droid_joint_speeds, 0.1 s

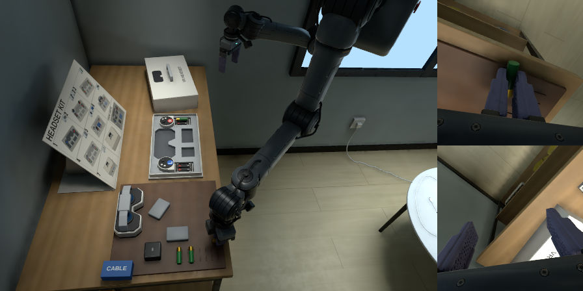R joints 19 -7 -37 86 21 -107 17, 463 11 200, 0 0 -100, 0 100 0, 94. L joints 0 -1 83 84 0 -83 -31, 85 624 25, 0 -1 -100, -79 62 0, 13. Torso joints 586. Base. Camera -76 994 882, 33 -60 -73, -83 -55 8

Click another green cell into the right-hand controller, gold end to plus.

[0.00, 0.01, 0.01, 0.00, 0.00, 0.00, 0.00, 0.00, 0.02, -0.19, -0.12, 0.51, 0.02, -0.32, 0.06, 1.00, 0.000, 0.000, 0.000, 0.00]
